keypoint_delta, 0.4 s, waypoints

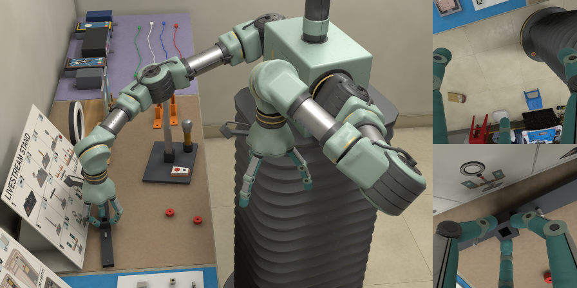R -328 1121 1196, 0 100 0, 73 0 68, 26, tips 0 -20 144, 18 6 144, -20 14 145. L 100 771 936, 0 100 0, -34 0 94, 142, tips 0 82 147, 71 -41 147, -71 -41 147. Base. Camera 1959, -1 59 81, 100 1 0

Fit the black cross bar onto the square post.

R502437503511500511488500490t500521489i473495485m527476479 L500500500
